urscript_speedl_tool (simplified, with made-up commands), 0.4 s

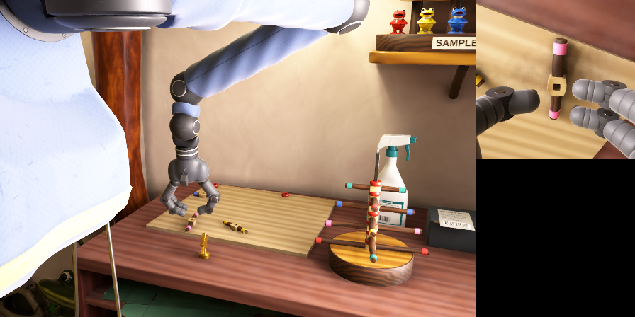R -133 478 1158, 3 99 16, -99 1 11, 31, tips 0 -27 159, 15 25 160, -15 26 160. Base. Camera 524, 0 27 96, 100 0 0

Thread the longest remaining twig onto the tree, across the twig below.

speedl(in_tool([0.002, 0.003, 0.012, 0.00, 0.00, 0.00]), a=5)
rq_move(203)
set_thumb([0.000, 0.000, 0.000])
set_index([0.000, 0.000, 0.000])
set_middle([0.000, 0.000, 0.000])
set_base([0.000, 0.000, 0.000])
